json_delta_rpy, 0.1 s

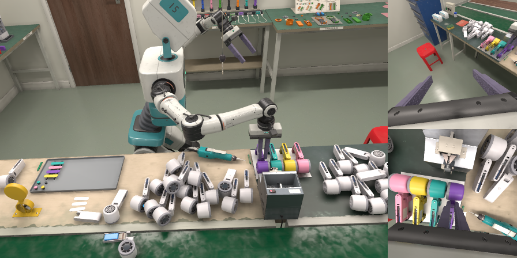R 485 -443 819, 1 0 -100, -100 1 -1, 13. L 492 112 1046, 60 -38 -70, -54 -84 0, 128. Base. Camera 233 -1428 1752, -3 79 -61, 100 -1 -6

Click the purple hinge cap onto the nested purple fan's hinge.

{"right": {"position": {"x": 0.1, "y": 0.0, "z": -3.2}, "grip": 0.03}}
